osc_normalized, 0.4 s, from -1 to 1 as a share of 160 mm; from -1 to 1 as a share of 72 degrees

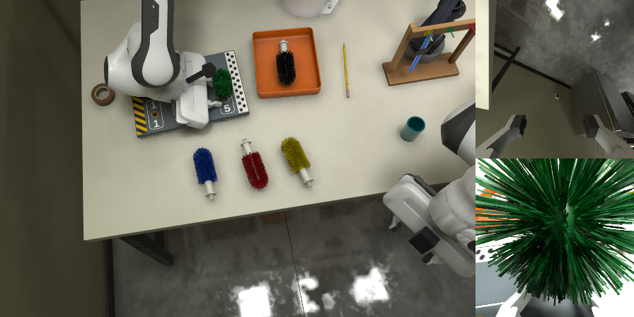R 490 -310 51, -62 57 -54, 68 74 0, 33. L 516 263 170, 40 -9 -91, 9 99 -5, 70. Camera 826 150 1013, -23 -29 -93, -68 73 -6

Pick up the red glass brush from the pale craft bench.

[0.031, 0.065, 0.000, 0.004, -0.003, 0.441, 0.17, 0.000, 0.000, 0.000, 0.000, 0.000, 0.000, -0.75]
